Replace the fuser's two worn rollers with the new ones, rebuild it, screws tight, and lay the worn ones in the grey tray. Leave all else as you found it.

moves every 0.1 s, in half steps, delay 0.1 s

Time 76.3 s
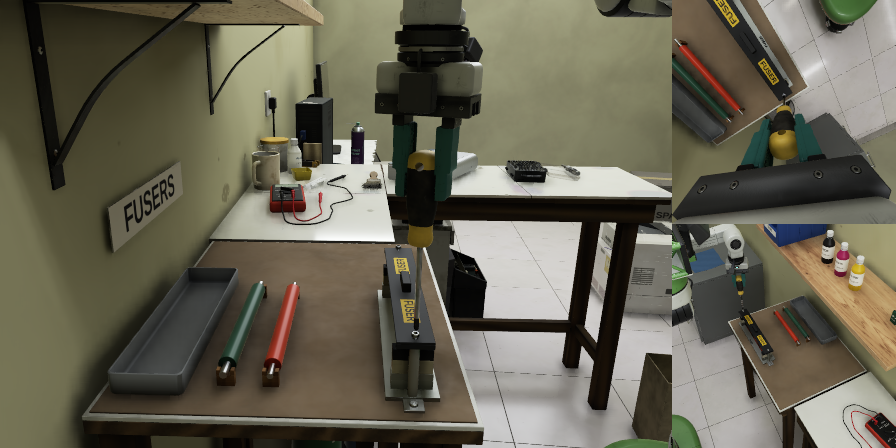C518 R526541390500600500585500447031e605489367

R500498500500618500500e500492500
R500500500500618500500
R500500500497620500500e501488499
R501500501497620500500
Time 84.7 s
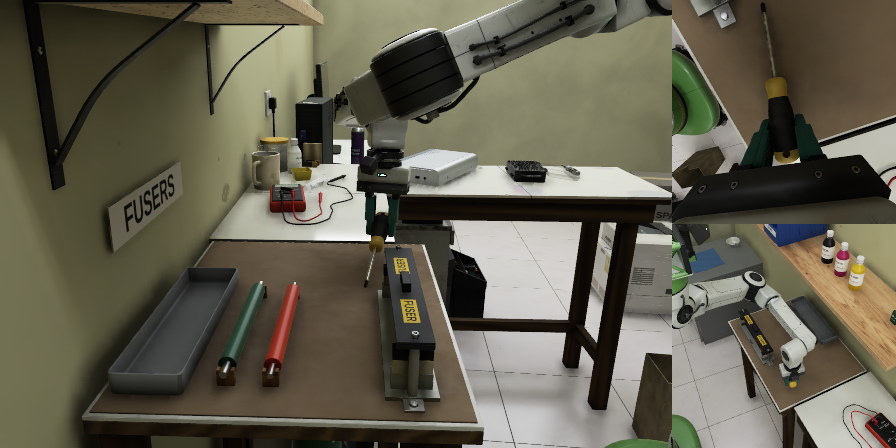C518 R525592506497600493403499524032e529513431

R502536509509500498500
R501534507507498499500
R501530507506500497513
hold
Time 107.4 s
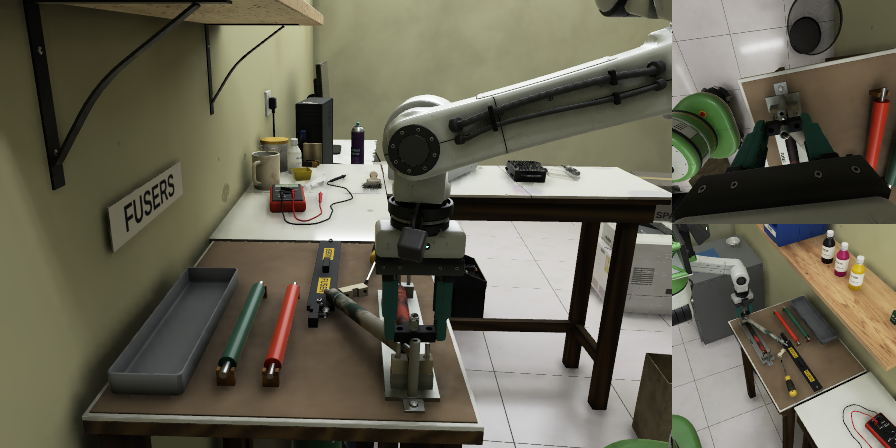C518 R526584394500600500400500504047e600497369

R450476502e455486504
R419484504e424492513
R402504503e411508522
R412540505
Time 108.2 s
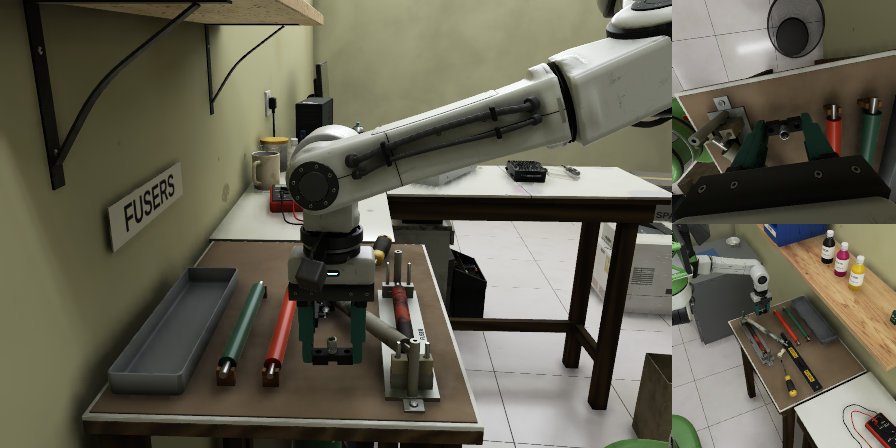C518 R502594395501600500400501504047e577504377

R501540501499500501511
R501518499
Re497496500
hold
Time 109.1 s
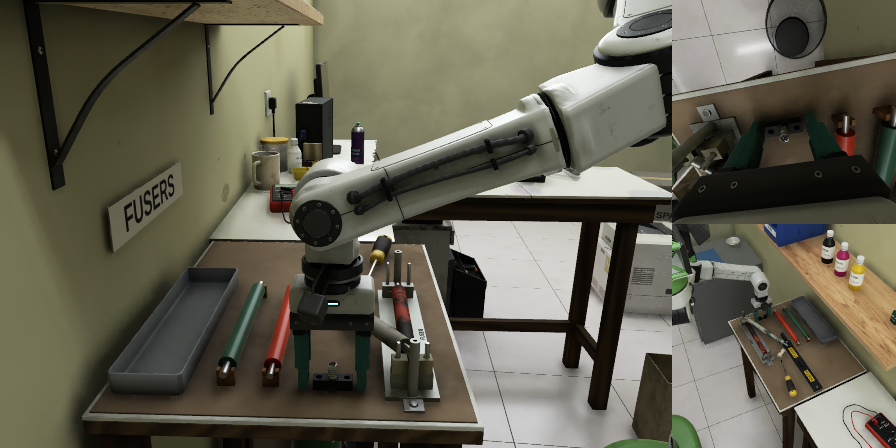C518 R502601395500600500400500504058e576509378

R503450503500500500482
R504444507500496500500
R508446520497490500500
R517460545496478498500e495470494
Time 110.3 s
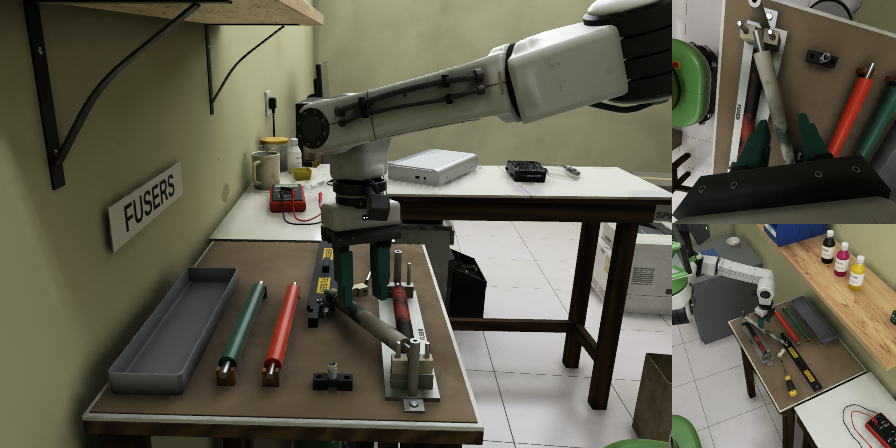C518 R513586421504599490408500461040e572502378

R501502504
hold
hold
R500514503
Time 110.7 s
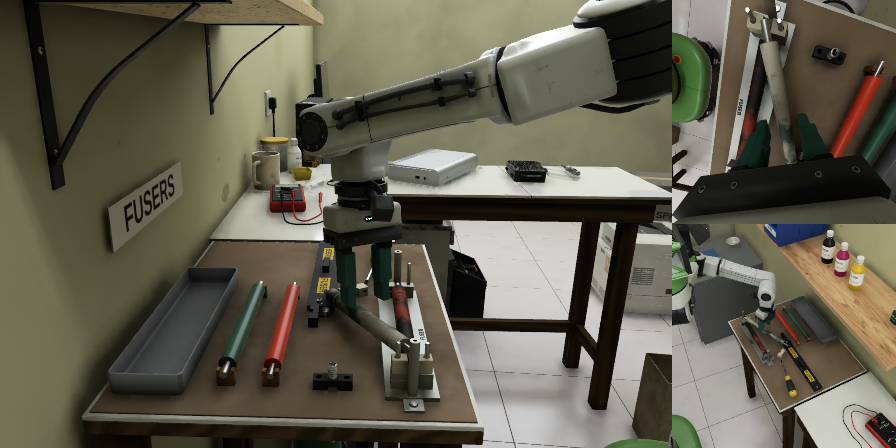C518 R513587423505599489409500459040e570502379

R501528507500502500500
R500536508500504500500
R500532506
R501526501
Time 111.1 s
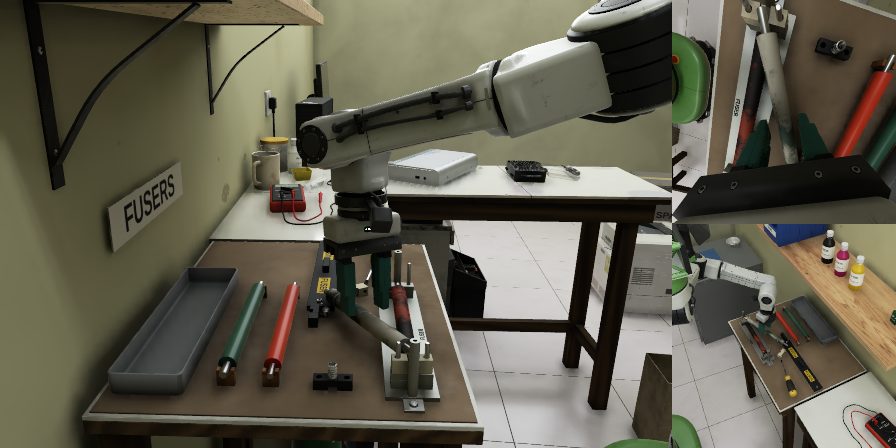C518 R513591424505599490408500460040e570505380

R500518500500500500460
R500508500
R500504500
hold
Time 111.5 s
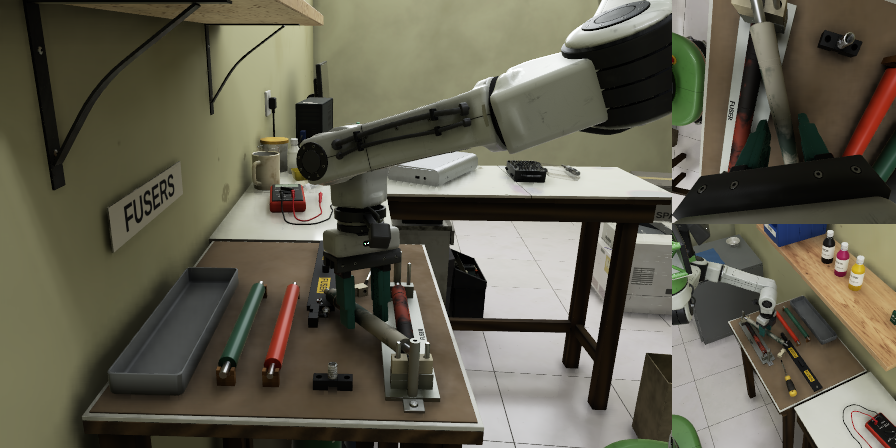C518 R513596424505599489408500460040e570507381

hold
hold
hold
hold
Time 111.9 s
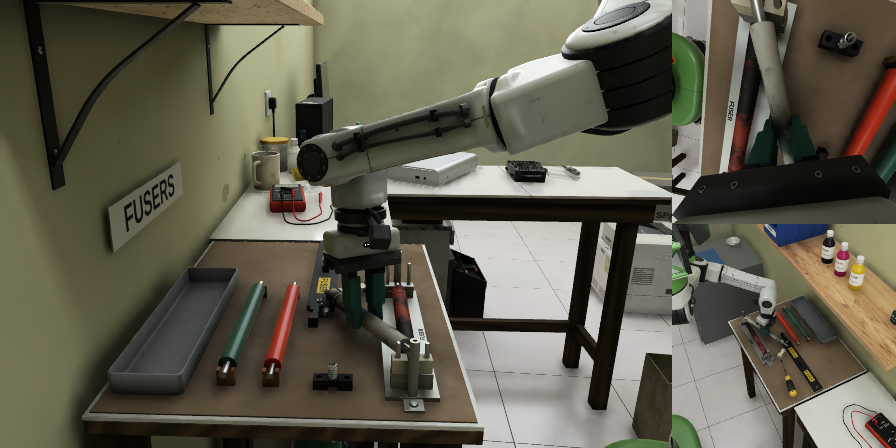C518 R513596424505599489408500460023e570508381

hold
hold
R500494500
R500488500
R500474500
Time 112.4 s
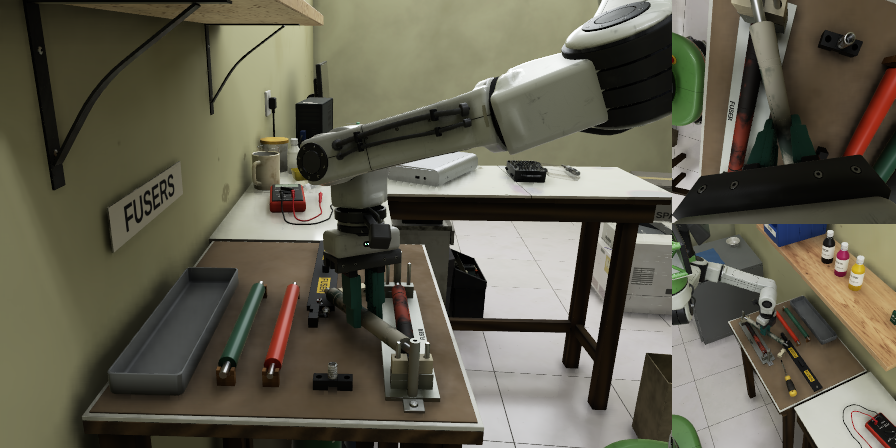C518 R513595424505599489408500460022e570508381

R500464500
R500458500
R496460501500502500500
R479464503501506504500
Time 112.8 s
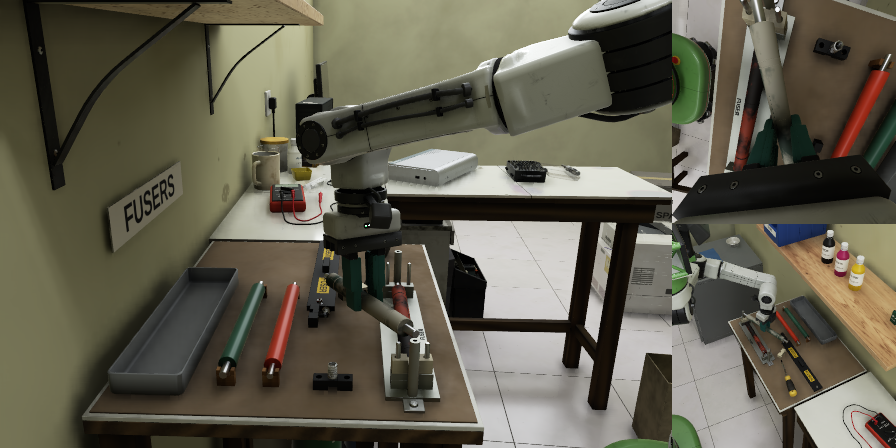C518 R513588424505599489408500460022e570504380

R455470504501512507500e479482506
R425482507502516509500e460486518
R403492510504518510500e449496528
R395498510502520511500e448506535
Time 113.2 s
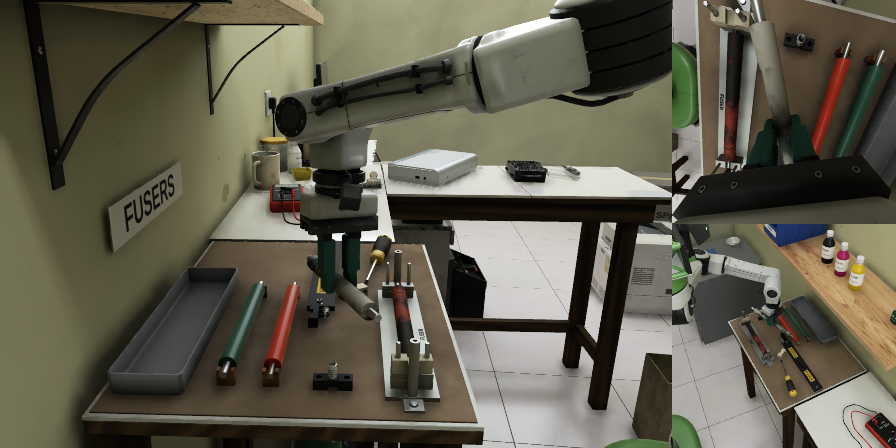C518 R502583426499600491405496469022e566501381

R391500511502520514500e448506538
R389500513502520514500e446506542
R388500511504520513500e449508545
R389498510504520513500e447508549
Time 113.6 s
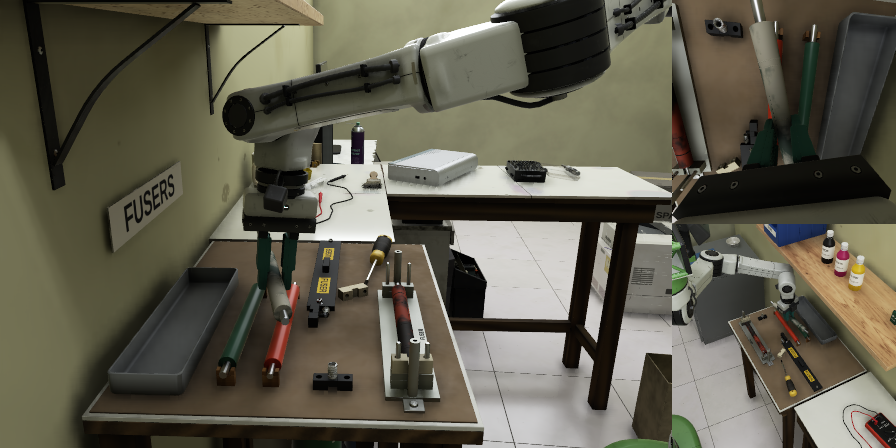C518 R479583428490599494402489483022e554502389

R389498510502520514500e448510553
R389498513502520514500e447510560
R393502511501520513500e445510567
R412518508501518510500
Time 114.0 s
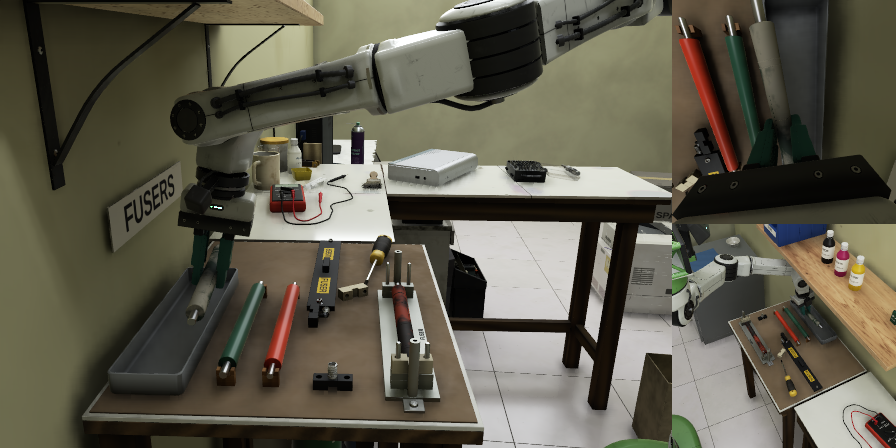C518 R456583430481598498402481496022e543504401

R435532506502512509500
R462538503501506507500
R484534501
R496520498
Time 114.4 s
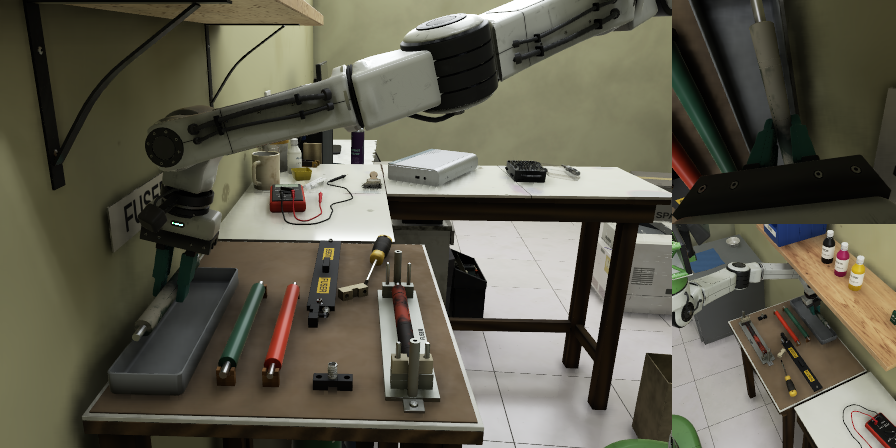C518 R444590431476597501403476504022e535508413

hold
R500500500
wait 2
R501512499
R503524500
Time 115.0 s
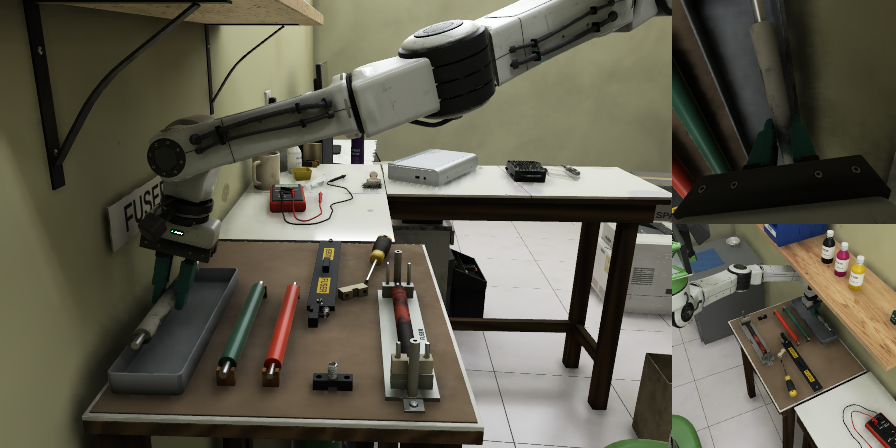C518 R444592432476597501403476504022e535510415

R504532502
R503532500500502500500
R503526500
R503518500500500500510
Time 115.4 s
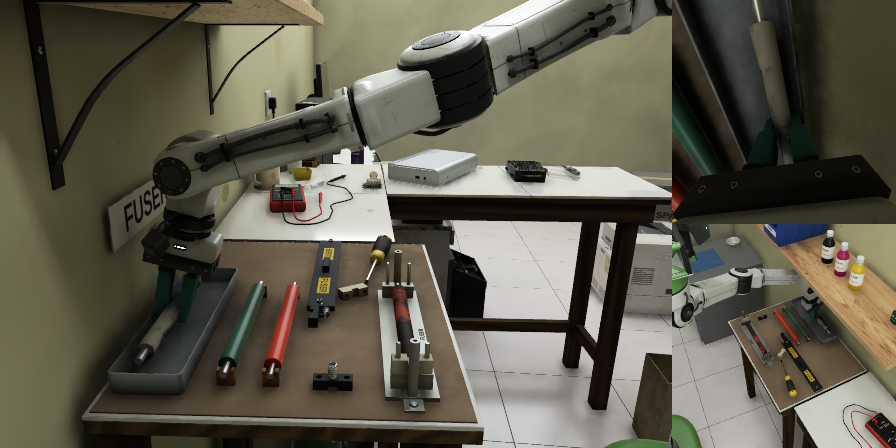C518 R444598431476597501403476504022e535513417

R500508500500500500505
hold
hold
hold
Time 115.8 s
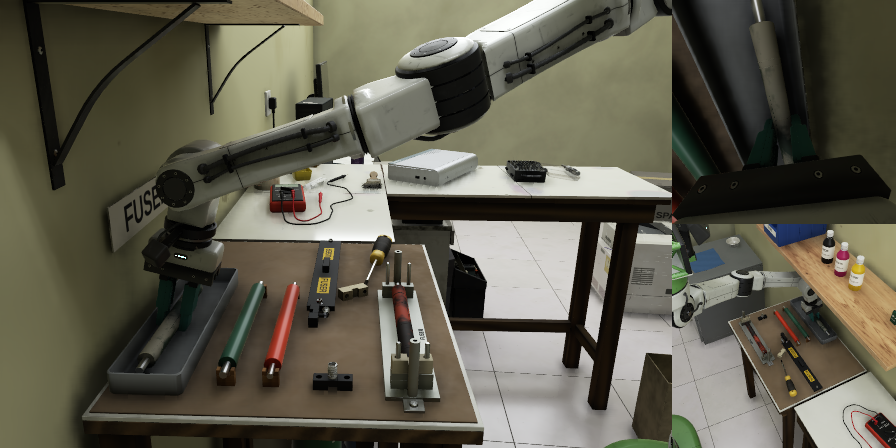C518 R444600431476597501403476505022e535515419

hold
hold
hold
R501492499
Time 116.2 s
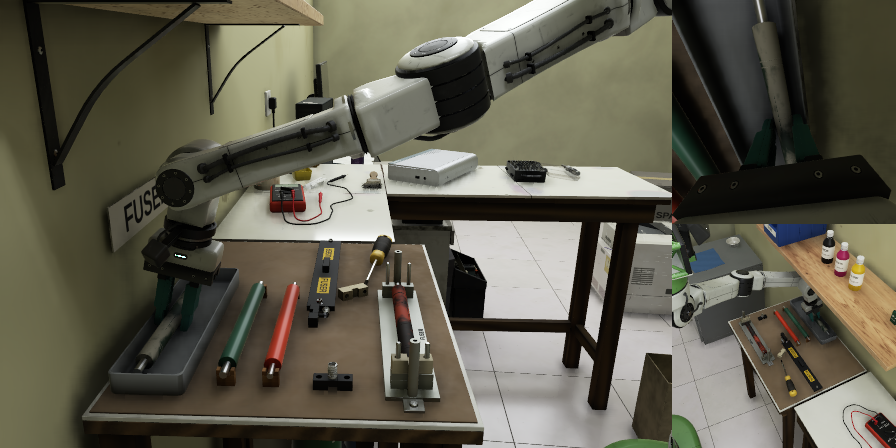C518 R444600431476597501403476505027e535515419

R501482499
R500468500
R501458501500500500497
R508448500e503464468
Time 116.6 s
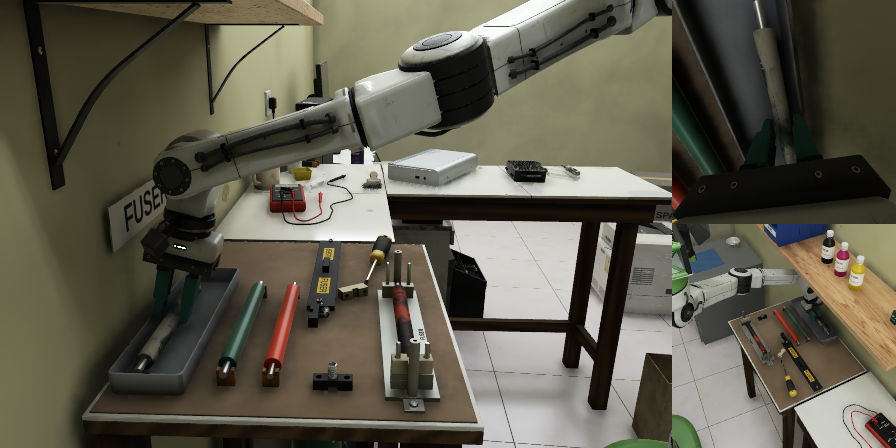C518 R444596431476597501403476505027e535513416

R520442501500500497500e511462459
R551452502500500492500e525470447
R579468506499500487500
R599486504499500484500
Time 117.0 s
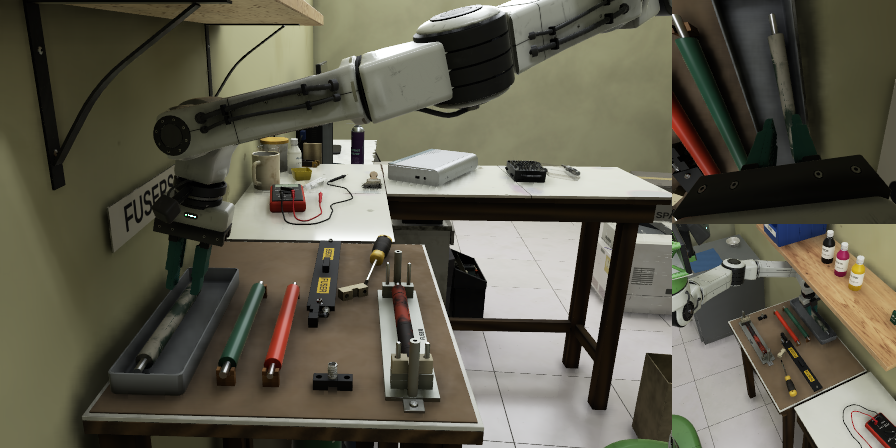C518 R451585432479598501402479504024e538506408

R607496507499500484500
R609500506499500484500e549494447
R609500506499500484500e546490452
R607502507501500483500e546494458
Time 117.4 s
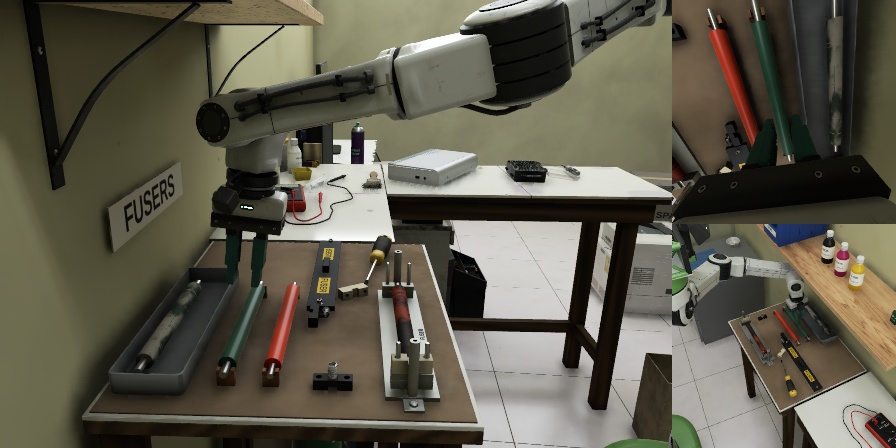C518 R473584433489599500401489505024e548504395

R602506507502500485500e545502464
R583522505502500487500e535510476
R561538504499500490500
R535542503
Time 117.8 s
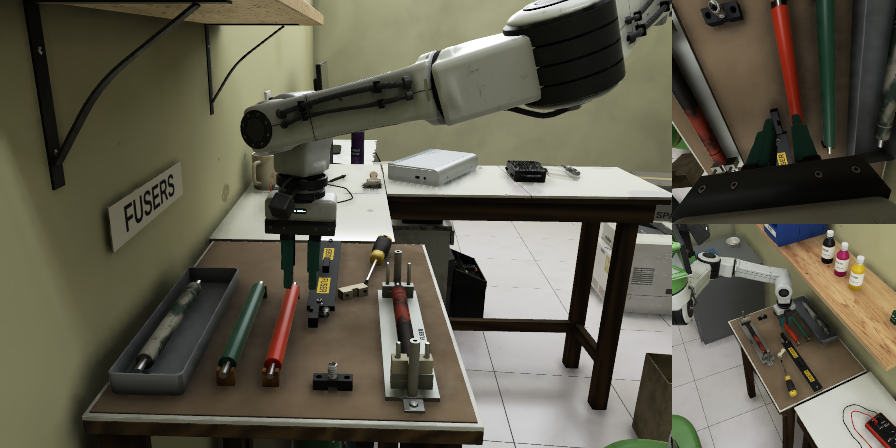C518 R492587434498600500400498504024e557504388

R515534502500500497500
R503518500
hold
hold
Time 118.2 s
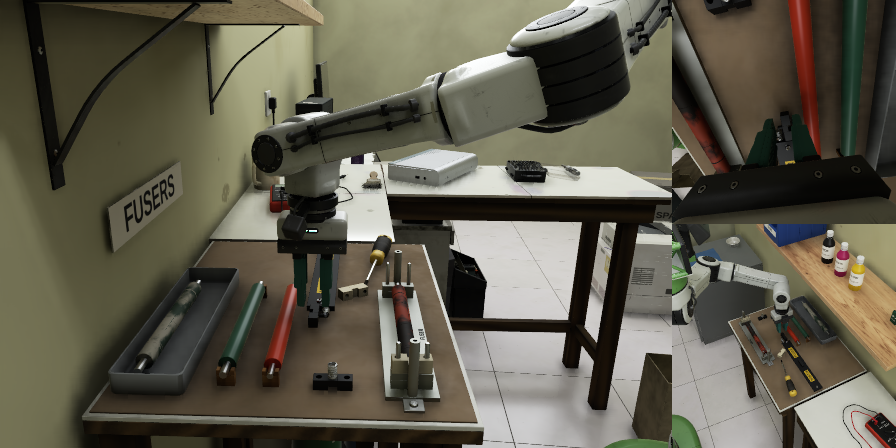C518 R495593434500600500400500504024e559508388

hold
R500516500
R500534500500502500500
R500538500
R500530500500500500476
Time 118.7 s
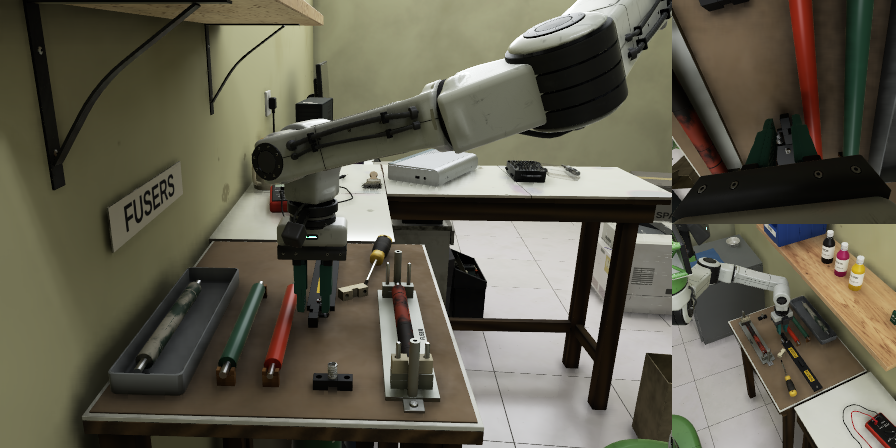C518 R495596434500600500400500505024e559510389

R500520500
hold
R500502500
hold
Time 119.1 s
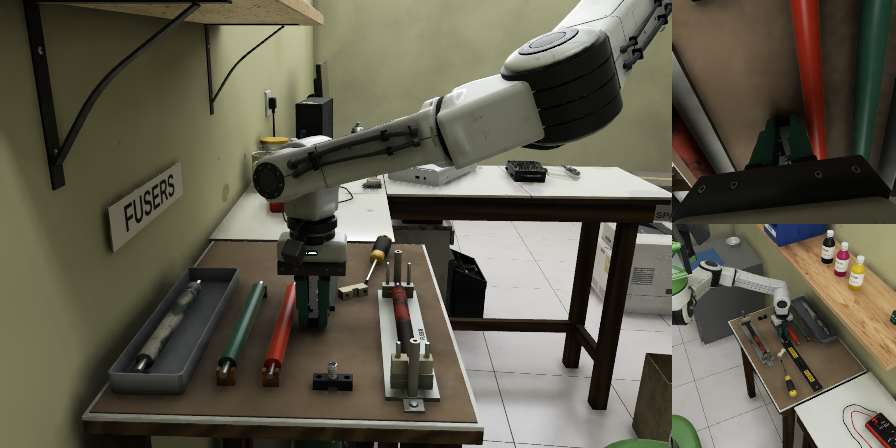C518 R495601434500600500400500505015e559513390

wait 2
R500498500
R500496500
R500488500
R503478500500498500500
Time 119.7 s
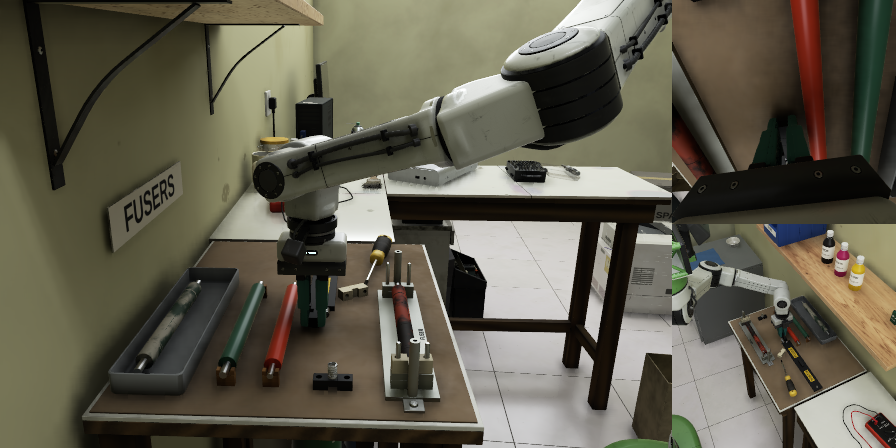C518 R495601434500600500400500505013e559513390

R504474499500484500500e503486492
R509476498500466500500e507490490
R514484495500450500500e516498488
R519492494500442500500e519504488
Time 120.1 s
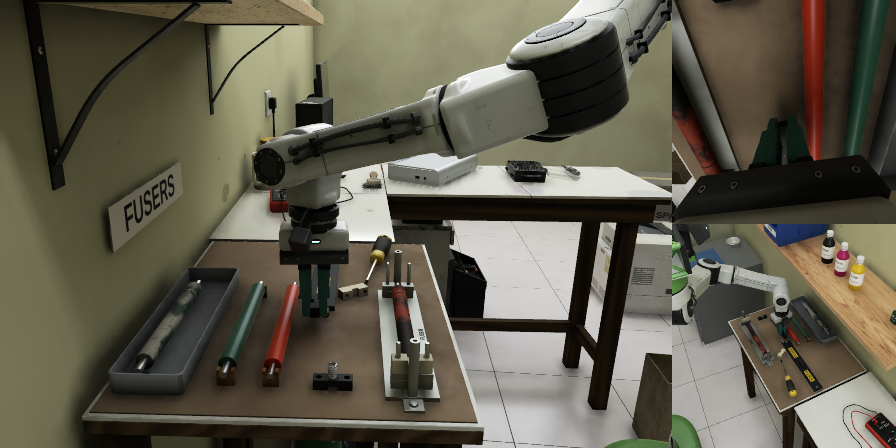C518 R496596434500600500400500493013e559510388

R519496494500436500500
R519498494500434500500
R520498492500434500500
R522500491500436500500
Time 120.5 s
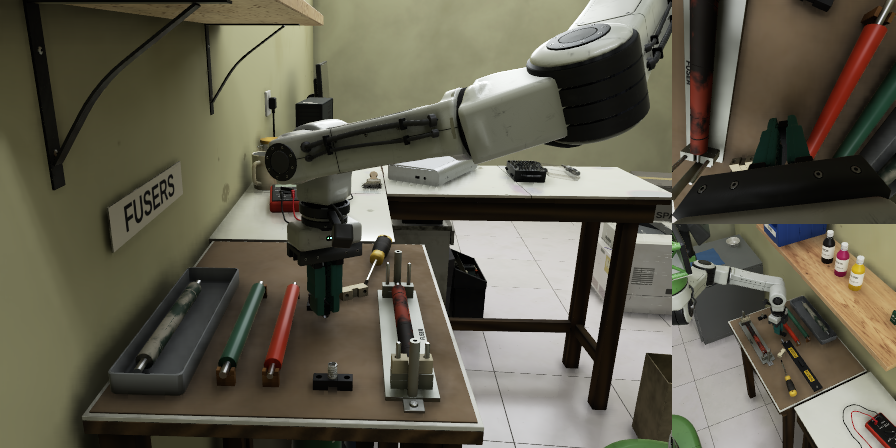C518 R500595432500600500413500450013e564512386

R521500494500436500500e526514493
R521500494500434500500e524514494
R520500492500434500500e524514494
R520502492500436500500
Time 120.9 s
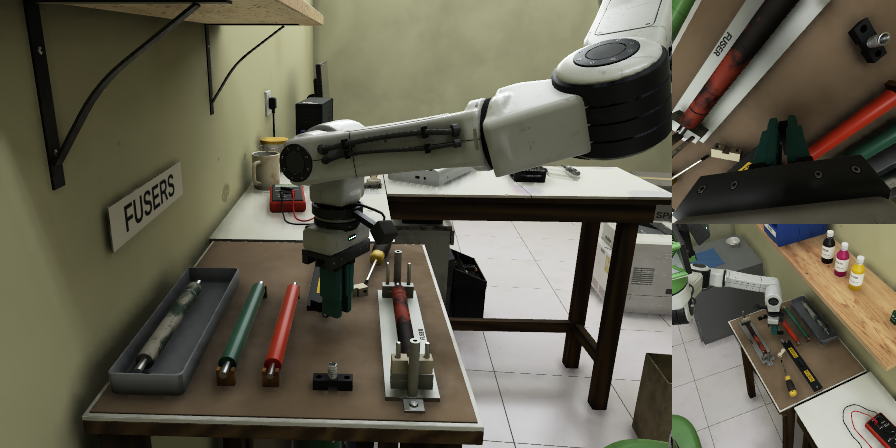C518 R504595431500600500445500416013e570516385

R519504494500442500500
R516510496500450500500
R512516495500464500500
R507518496500476500500
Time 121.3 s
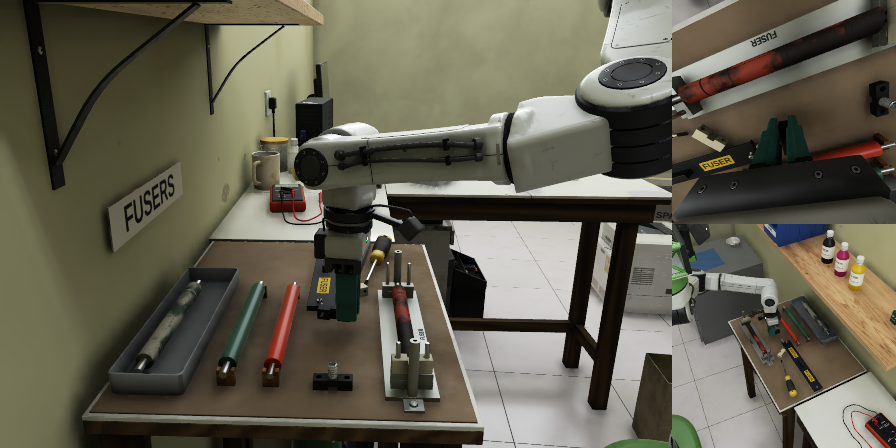C518 R508596430500600500484500401013e575520384

R504514499500488500500
hold
hold
hold
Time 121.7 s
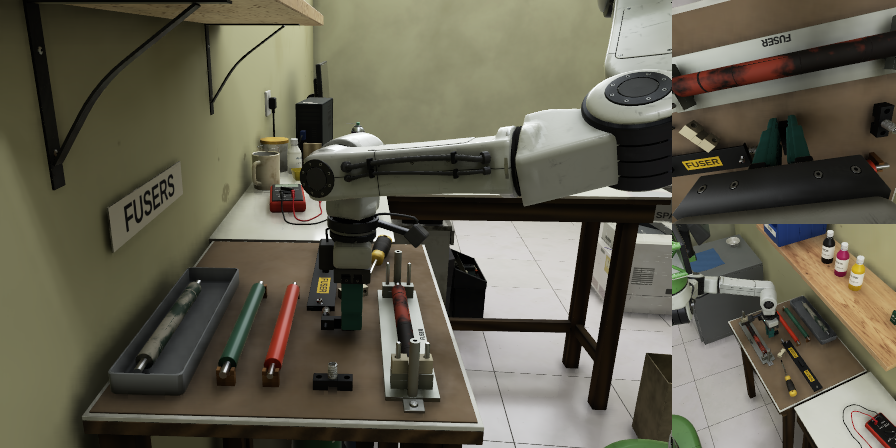C518 R509599429500600500496500400013e577523385

R500504500
R500508500
R500508500
R501506501500500500511
R501504501
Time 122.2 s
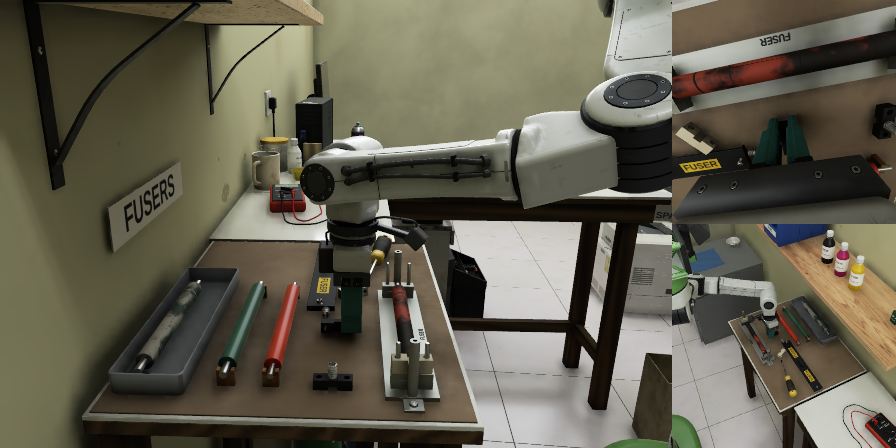C518 R509600429500600500496500400013e577523385

hold
hold
hold
hold
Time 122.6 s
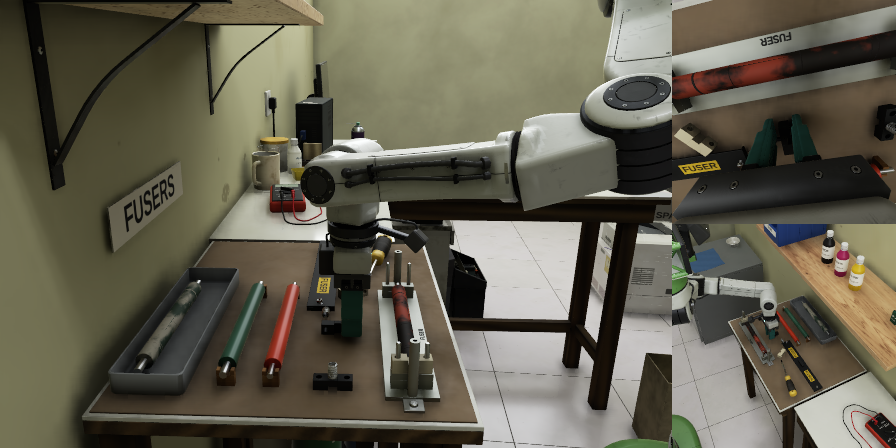C518 R509601429500600500496500400024e577524385

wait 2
R500494500
R500488500
R500482500
R500476500499502499536
R500472500496514496500e479472495
